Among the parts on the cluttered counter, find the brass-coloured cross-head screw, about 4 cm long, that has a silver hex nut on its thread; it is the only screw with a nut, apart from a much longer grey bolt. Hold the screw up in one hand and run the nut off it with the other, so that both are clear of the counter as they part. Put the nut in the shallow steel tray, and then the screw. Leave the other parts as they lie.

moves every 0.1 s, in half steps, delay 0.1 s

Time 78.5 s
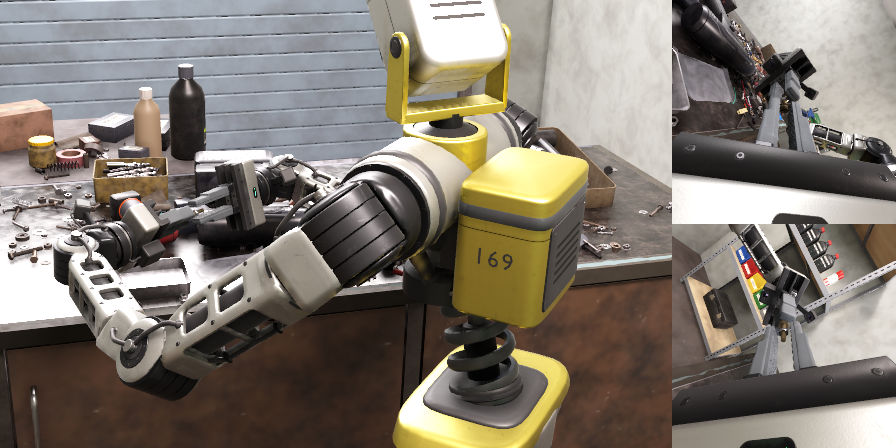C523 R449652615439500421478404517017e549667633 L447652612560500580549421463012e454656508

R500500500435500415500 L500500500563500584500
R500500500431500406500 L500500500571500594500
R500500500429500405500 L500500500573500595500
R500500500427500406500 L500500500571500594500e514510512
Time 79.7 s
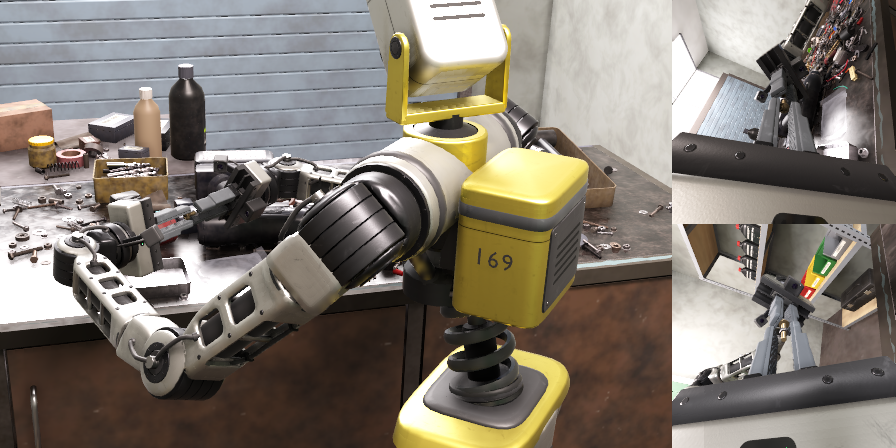C523 R449653615439500421464590527017e554657645 L447652612561500580507600495012e459660513

R502500501429500406500 L500500500573500595500
R502500501428500407500 L502502501571500595500
R500500500428500407500 L500500500571500595500
R500500500429500406500 L500498500573500594500
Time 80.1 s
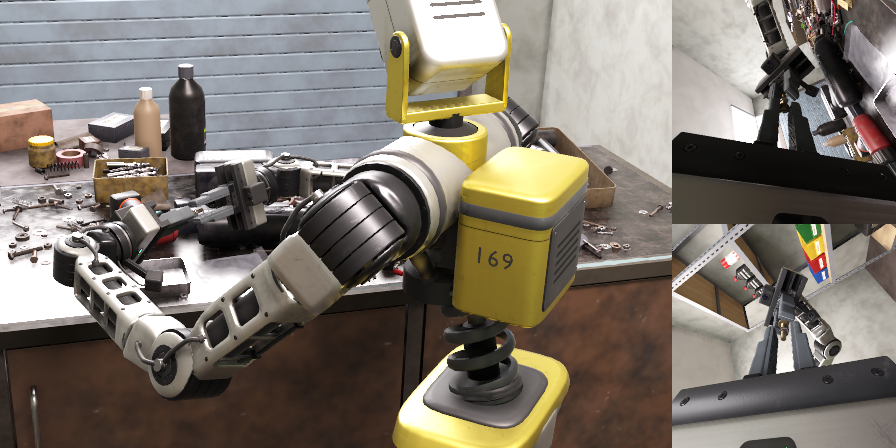C523 R450652615439500421531592476017e555652649 L447653612560500580443570543012e461661515

R499500502429500406500 L500500500573500594500
R500500500427500406500 L500502500571500595500e510504512
R500500500427500406500 L500500500571500594500
R500500500428498407500 L500500500571500594500
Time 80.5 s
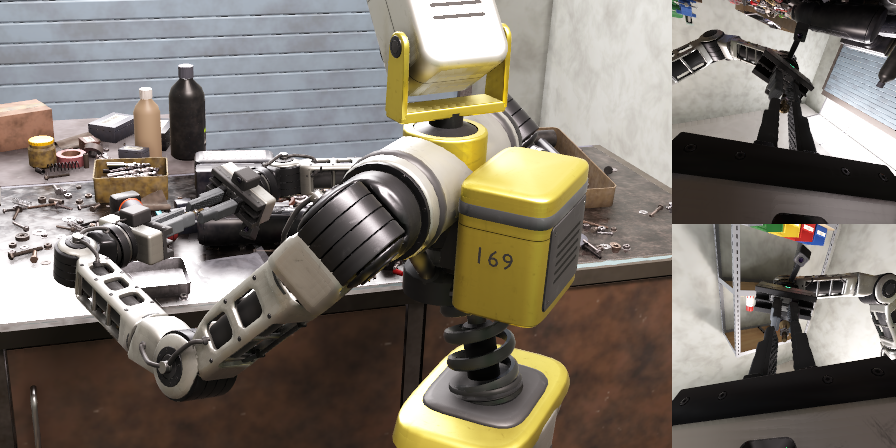C523 R449653615439500421578517440017e555645654 L447653612560500580422480559012e463662517

R500500500429498405500 L500500500573500595500
R500500500429500406500 L500500500573500595500
R502500501445500427483 L500500500557500574500
R502500501472500463500 L500500500528500537500
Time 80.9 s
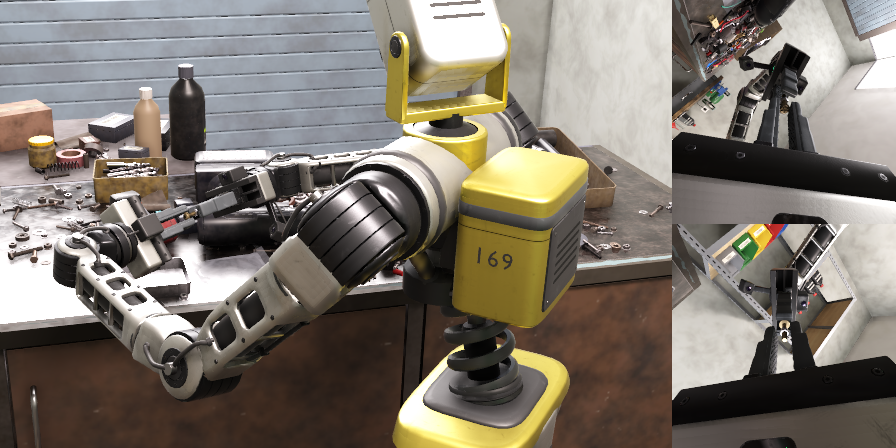C523 R449652615439500421562438452017e554639657 L447653612560500580461413529012e464662517

R500500500
hold
hold
hold
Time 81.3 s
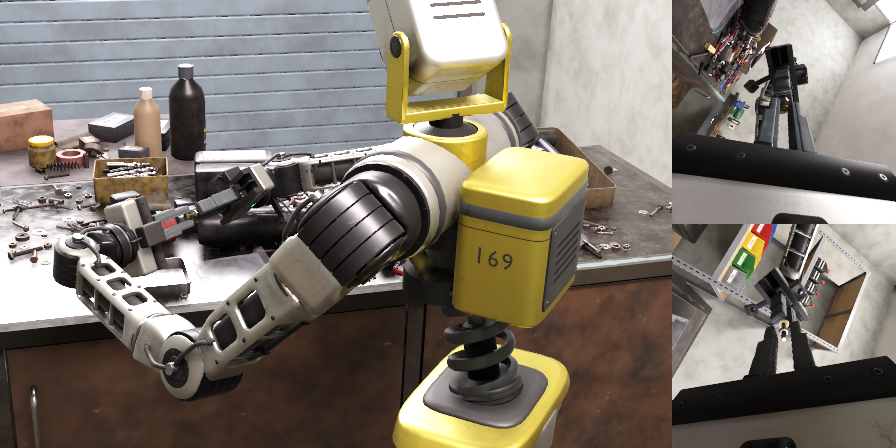C523 R450652615439500421556429457017e554639657 L447653612561500580469408523012e464662517

hold
hold
R500500500516500522500 L500500500483500480500
R500500500544500559500 L500500500455500443500e499500502
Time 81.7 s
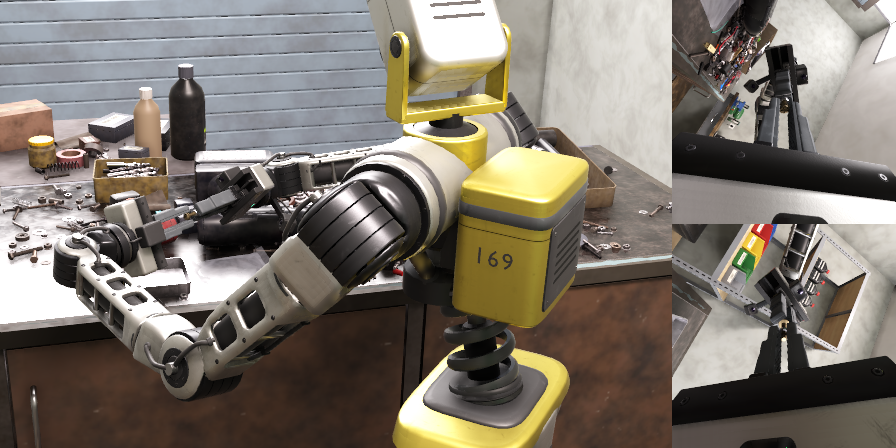C523 R450652615439500421560434454009e554639657 L447653612561500580464411527012e464662517

R500500500565500585500 L500500500435500415500
R500500500572500593500 L500500500431500406500
R500500500572500593500 L500500500429500405500
R500500500571500594500 L500498500427500405500
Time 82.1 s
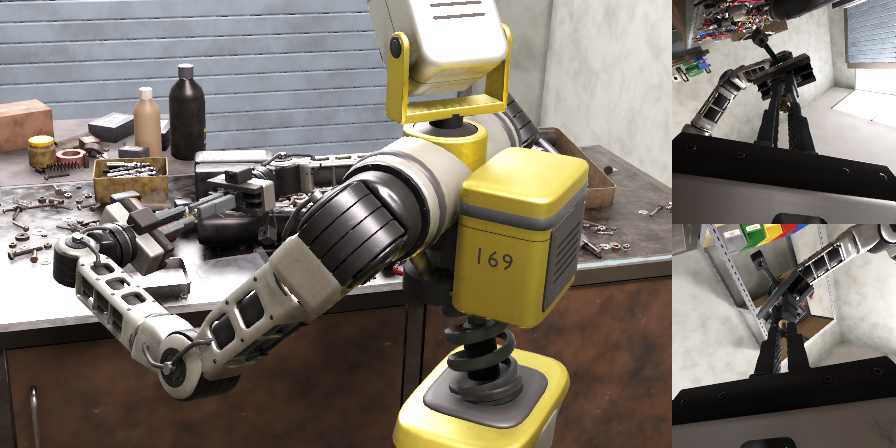C523 R450652615439500420580500439009e554643655 L447653612561500579427461556012e463662517

R500500500571500595500 L500498500427500406500
R500502500571502594500 L500500500428500407500e497498496
R500502500571502594500 L500500500429500406500
R500502500573502594500 L502500501429500406500
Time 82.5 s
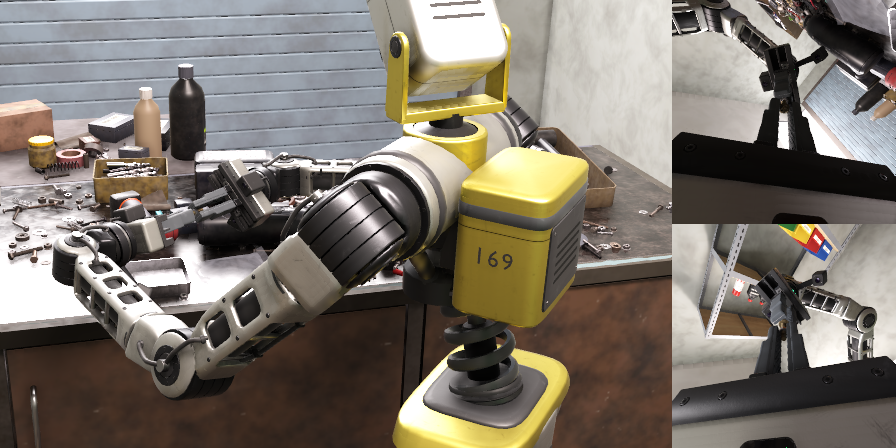C523 R450652615439499421551576460009e555649651 L447653612561500579429546554012e462661516

R500500500573502594500 L500500500427500405500
R500500500572500593500 L500498500427500405500
R500500500571500594500 L500500500428500407500e494498495
R498500499571500595500 L500500500428500407500
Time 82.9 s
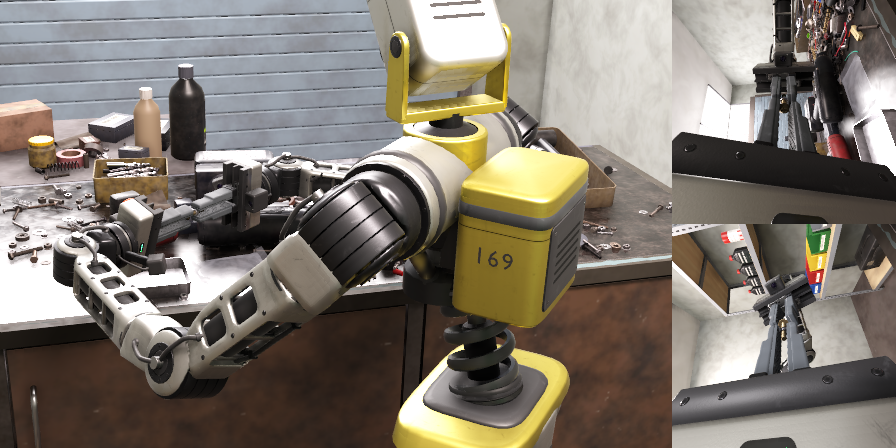C523 R450652615439500421487599510009e554654647 L447652612561500579483598513012e460661514

R498500499571500594500 L500500500427500405500
R500498500571500595500 L500500500427500405500
R500500500571500594500 L500502500427500406500
R500500500571500594500 L500500500428500407500e494496495
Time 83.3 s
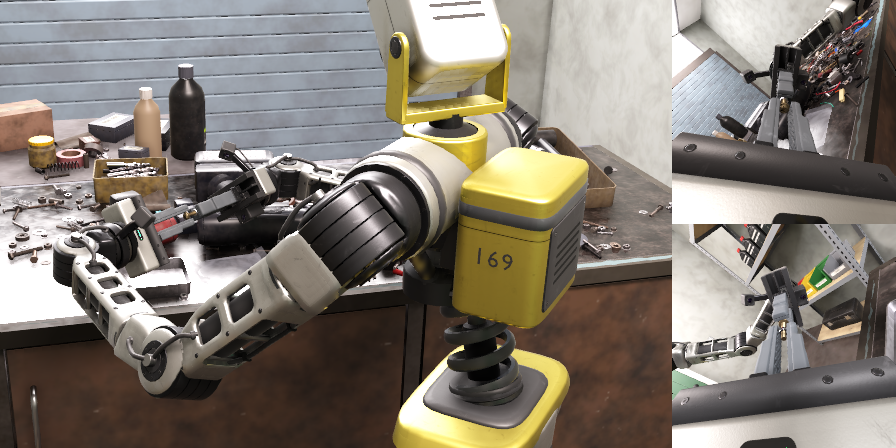C523 R450653616439500421428541555009e553661641 L447652612561500579555572458012e458659512

R500498500571500595500 L500500500429500405500
R500498500573500595500 L500502500427500405500
R498498499573500595500 L500500500427500406500
R499498497571500594500 L500500500428500407500
